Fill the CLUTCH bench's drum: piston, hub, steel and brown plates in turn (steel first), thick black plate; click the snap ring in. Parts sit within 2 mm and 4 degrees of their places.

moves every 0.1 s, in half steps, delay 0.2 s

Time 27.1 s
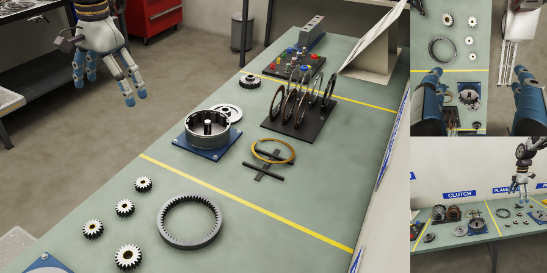C538 R448587404500600500415500552126t518426647i518574647m482574647r482426647e370485440

hold
B501500497
B504500489
B508500478
B513500466
B517500455
B521501445
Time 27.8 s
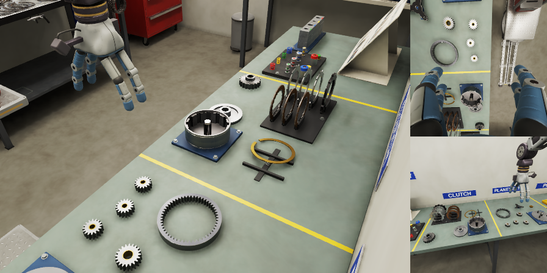C538 R449587400500600500417500556126t518426647i518574647m482574647r482426647e371485439

B524502437
B527503430
B529504423
B531507418
B532509415
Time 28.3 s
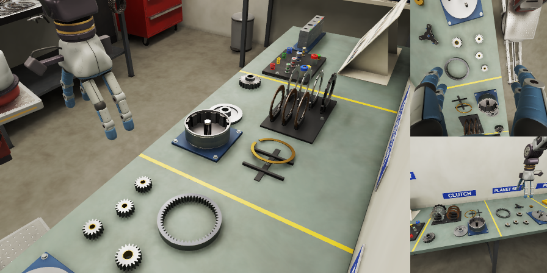C538 R448587378500600500431500572126t518426647i518574647m482574647r482426647e379485433

B532511415
B531512415
B529514417
B527515420
B524516426
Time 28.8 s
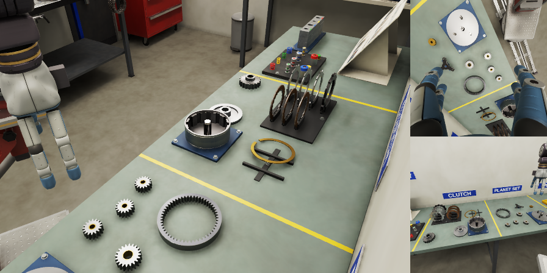C538 R435587352500600500455500589126t518426647i518574647m482574647r482426647e386485424

B521515432
B518514440
B514512449
B511510460
B507507471
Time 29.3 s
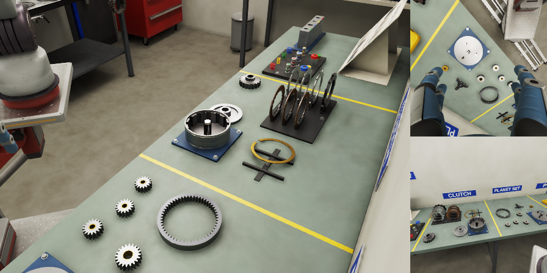C538 R417587336500600500478500597126t518426647i518574647m482574647r482426647e386485417

B504505483
hold
hold
hold
hold
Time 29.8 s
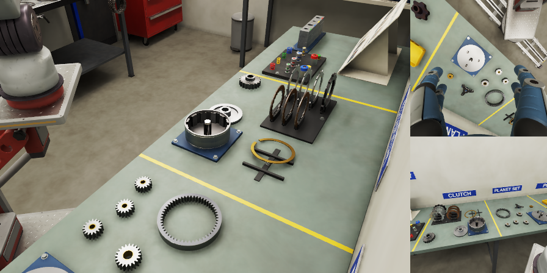C538 R410587332500600500485500599126t518426647i518574647m482574647r482426647e385485415

R510506515t500501500
R523512534500498500500t500504500i500496500m500496500r500504500
R543520563t500507500i500493500m500493500r500507500
R559528585500496500500t500510500i500490500m500490500r500510500
R570536602500496500500t500510500i500490500m500490500r500510500
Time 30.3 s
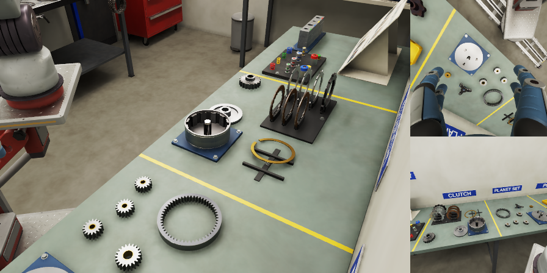C538 R413589337500600500484500599126t518429647i518571647m482571647r482429647e386485417

R574538609500496500500t500509500i500489500m500489500r500511500
R575538611500496500500t500506500i500489500m500489500r500511500
R575536611501494498500t500505500i500489500m500489500r500511500
R573538611501494498500t500505500i500489500m500489500r500511500
R576538610501496498500t500506500i500489500m500489500r500511500
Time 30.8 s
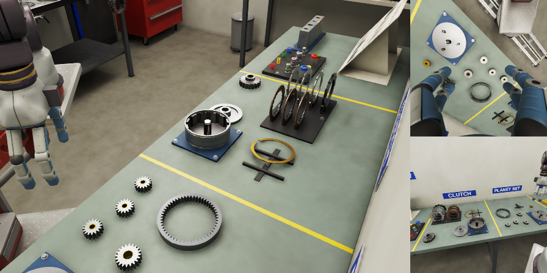C538 R431598363499600499481500598096t518443647i518555647m482555647r482445647e391480428

R576538610503496499500t500507500i500489500m500489500r500511500
R576538610503494499500t500508500i500489500m500489500r500511500
R575538611t500509500i500489500m500489500r500511500
R576538610500496500500t500509500i500488500m500488500r500512500
R576538610500496500500t500509500i500490500m500490500r500510500
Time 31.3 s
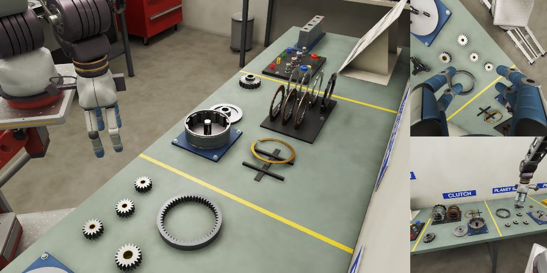C538 R450608391500600500476500597070t518453647i518539647m482539647r482461647e399479437

R576538610501494498500t500509500i500495500m500495500r500505500
R575538611501494498500t500510500i500496500m500496500r500504500
R574538609t500510500
R576538610503496499500t500504499i500492498m500492498r500508498
R576538610503494499500t500501500i500499500m500499500r500501500
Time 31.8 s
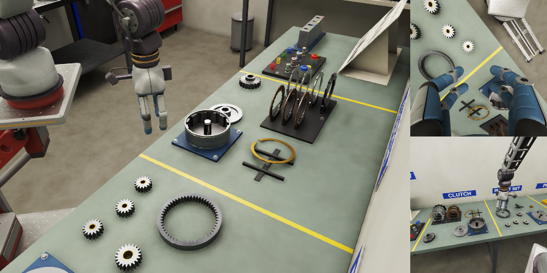C538 R469617418499600499472501596045t518467647i518528647m482528647r482472647e412482444

R576538610t500501500i500500499m500500499r500500499
R576538610501496498500t500503500i500503500m500503500r500497500
R576536610501496498500i500502500m500502500r500498500
R576538610501494498500
R576538610501494498500
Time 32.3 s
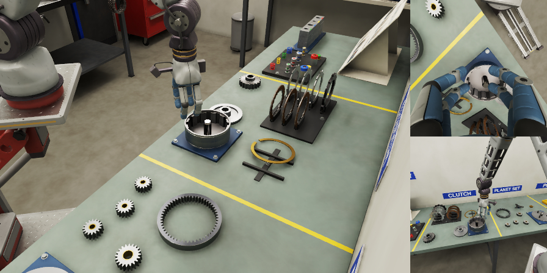C538 R488627446500600499469500595038t518472647i518526646m482526646r482474646e429489454

R576538610
R573540606502496501500
R568544599502496501500
R555554581501496498500
R539558559
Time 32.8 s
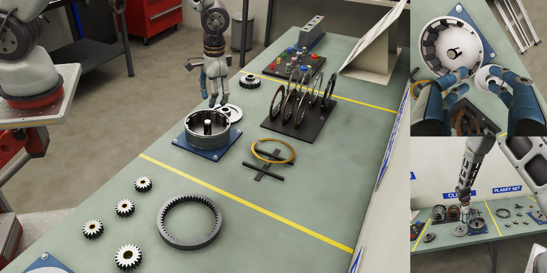C538 R507637474499600500465500594038t518473647i518527646m482527646r482473646e444501468

R523552534
R513536518
R505518507
hold
hold
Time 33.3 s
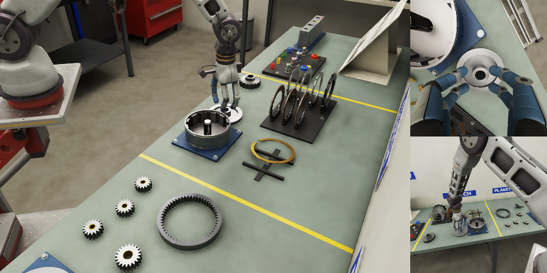C538 R515649485500600500463500593038t518473647i518527646m482527646r482473646e454513477

hold
R500508500
R501518503
R502530505
R502534505
R503530504
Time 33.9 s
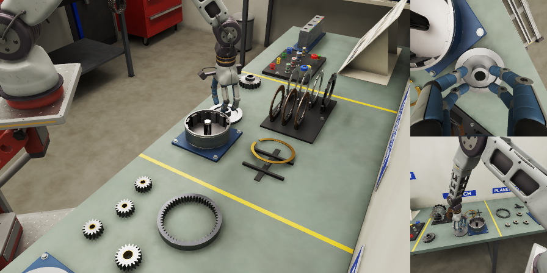C538 R515650485500600500464500593038t518473647i518527646m482527646r482473646e456514477

R501520503
R499510502
hold
hold
hold
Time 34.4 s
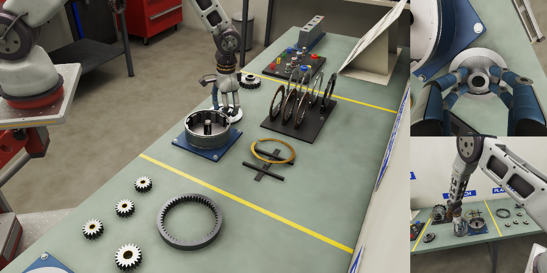C538 R515657486500600500464500593038t518473647i518527646m482527646r482473646e458518478

Rt500503500i500497500m500497500r500503500
Rt500505500i500495500m500495500r500504500
Rt500505500r500504500
Rt500505500i500496500m500496500r500504500
Rt500505500i500496500m500496500r500504500
Rt500505500i500496500m500496500r500504500
Rt500505500i500496500m500496500r500505500
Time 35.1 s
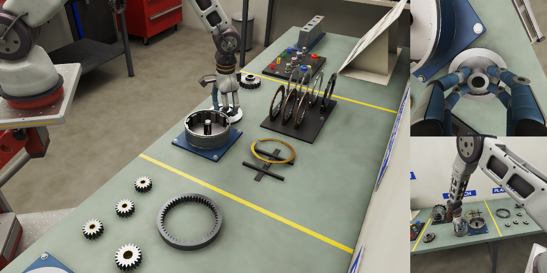C538 R515657486500600500464500593028t518478647i518522646m482522646r482477646e458518478

Rt500499500i500496500m500501500r500499500
Rt500499500i500496500
Rt500504499i500496499m500495499r500505499
Rt500512496i500488495m500485495r500516495
Rt500515495i500484494m500481493r500521493
R500496500i500484494m500482493r500519493
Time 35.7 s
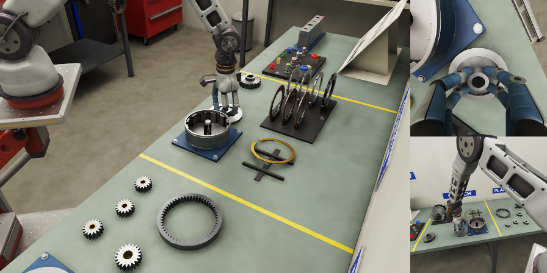C538 R515657486500600500464500593019t519482647i518517647m482520647r482479647e458518478

R502488501m500482493
R502470501500498500500t499512495i500483493m500480492r500518493
R504446505500494500500t499513494i500481491m500478491r500521491
R503418506500486500500t499514493i500479490m500475489r500523489
R503400506500478500500t499515493i500479490r500524489
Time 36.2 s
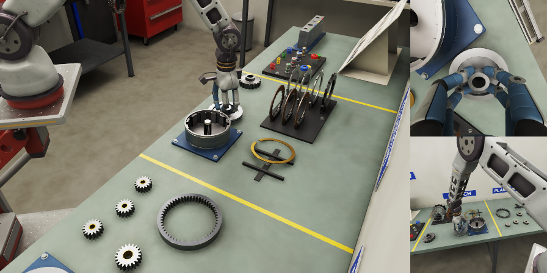C538 R515653486500600500463500593014t519486646i518516646m482519646r482482646e457517478

R501396503500476500500i500479490
R501410503500478500500
R497436494500482500500
R488466476500486500500
R473494448501490503500
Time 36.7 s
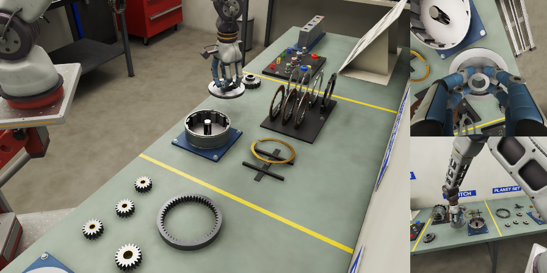C538 R516630487501600500447500585012t519487645i518515645m482519646r482482646e447505477

R462512421499488502500
R454522403500486500500
R450524397500486500500
R454526403500490500500
R460526421500492500500
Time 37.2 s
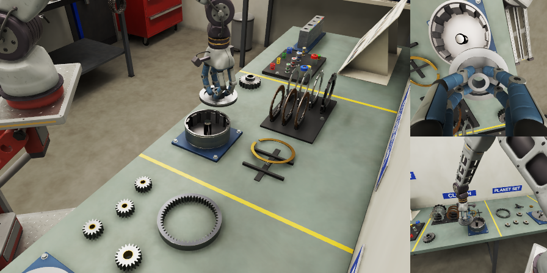C538 R507631470500600500438500578012t519487645i518515645m482519646r482482646e443500469

R471522444
R483516464
R491510482
hold
hold
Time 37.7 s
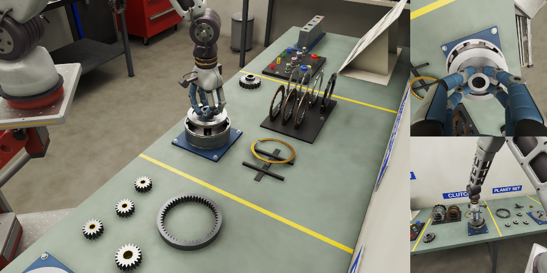C538 R500637455500600501434500575012t519487645i518515645m482519646r482482646e442499459

hold
R501500498
R502504496
R503508495
R502512496
R502516496
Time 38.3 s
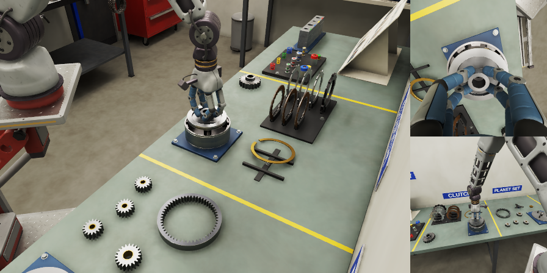C538 R500638454500600500434500575012t519487645i518515645m482519646r482482646e443499459

R501520498
R500526500
R500530500
R500532500
R500532500
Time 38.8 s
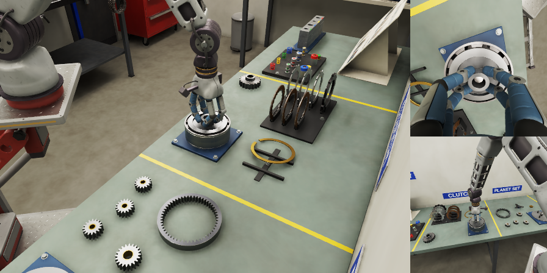C538 R500643453500600500434500575012t519487645i518515645m482519646r482482646e446502458

R500530500
R500526500
R500516500
R500510500
hold
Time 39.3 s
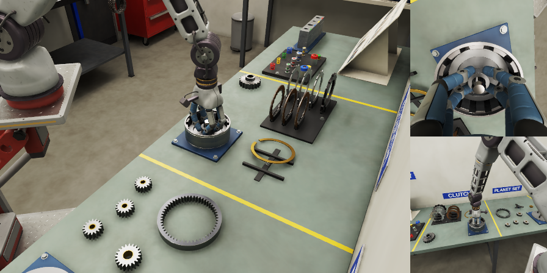C538 R500651453500600500434500575012t519487645i518515645m482519646r482482646e450507458

hold
R500500500
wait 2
R500502500t499512494i500482492m500478491r500521491
Rt499504498i500492497m500488496r500511496
Rt499494501i500504501m500500499r500499500
Rt499491501i500508501m500504500r500495500
Rt499490501i500508501m500504500
Rt499492501i500507501m500504501r500496501
Rt500498501i500503501m500502501r500498501
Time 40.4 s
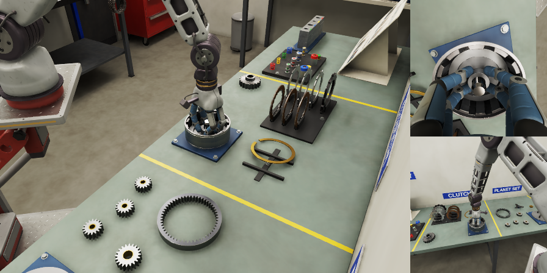C538 R500652453500600500434500575021t519482646i518518646m482520646r482480646e451508458

Rt500501500i500501500
Ri500499500m500499500r500501500
Rm500499500
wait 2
R500486500t500497500i500503500m500503500r500497500
R501470503
R505448512498498499500
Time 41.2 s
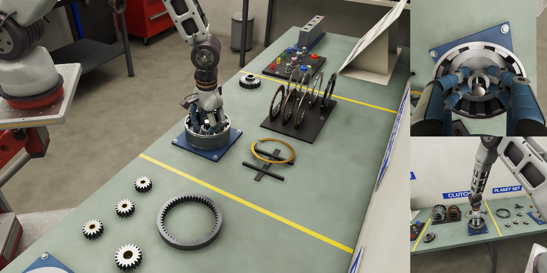C538 R500652453500600500434500575030t518477647i518523647m482523647r482477647e451508458

R515434528i500501500
R528434558500496500500
R543446586502496501500
R553468609502494501500
R559484619500494500500
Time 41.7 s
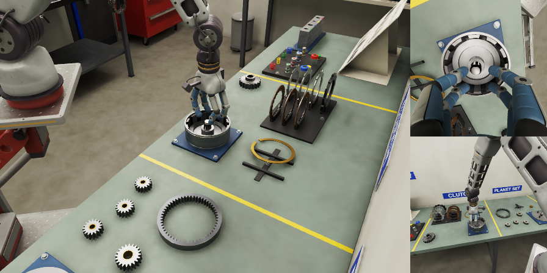C538 R503639459501600500433501574036t518474647i518526647m482526647r482474647e445502462

R563498626500494500500
R562502627500496500500
R562506627500496500500
R562508627500494500500
R565506627503494499500
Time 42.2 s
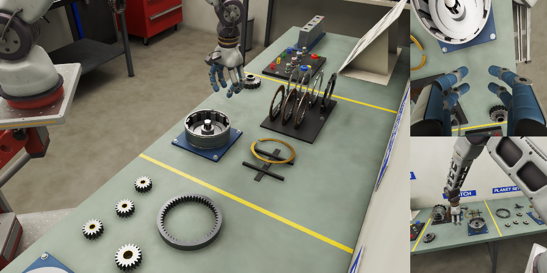C538 R518635488500600500430500571036t518474647i518526647m482526647r482474647e450507478

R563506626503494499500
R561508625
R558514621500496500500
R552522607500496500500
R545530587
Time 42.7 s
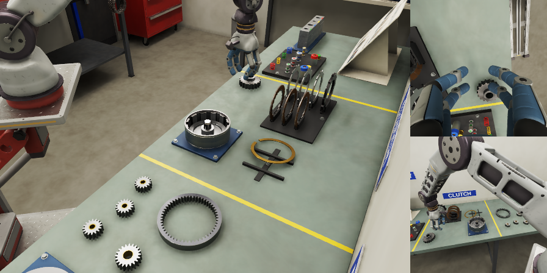C538 R534637520500600500427500568036t518474647i518526647m482526647r482474647e458524495

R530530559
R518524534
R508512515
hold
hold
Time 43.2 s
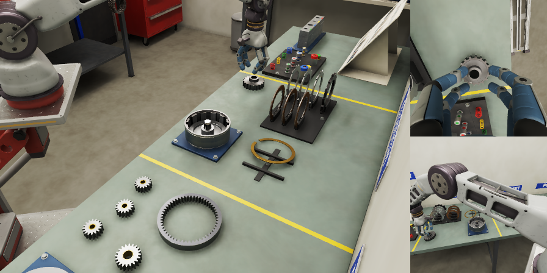C538 R543643540499600499425500567036t518474647i518526647m482526647r482474647e464544505

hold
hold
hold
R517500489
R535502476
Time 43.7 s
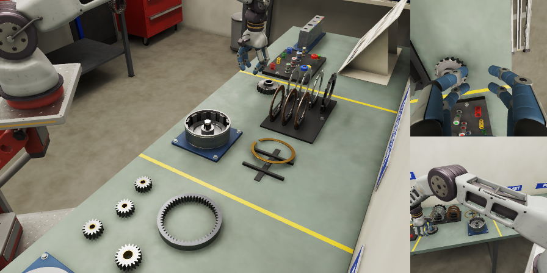C538 R544644540500600500425500567036t518474647i518526647m482526647r482474647e464545505

R557508460
R567512454
R560514459
R539514473
R517508489
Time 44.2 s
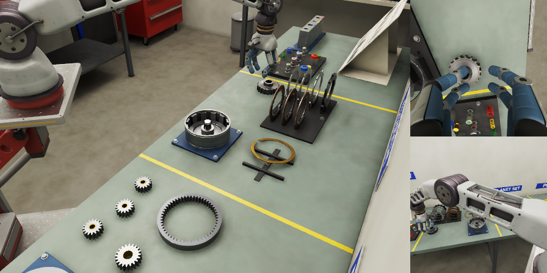C538 R554645533499600500425500567036t518474647i518526647m482526647r482474647e469556502

hold
hold
R500506500
R500512500
R502524501
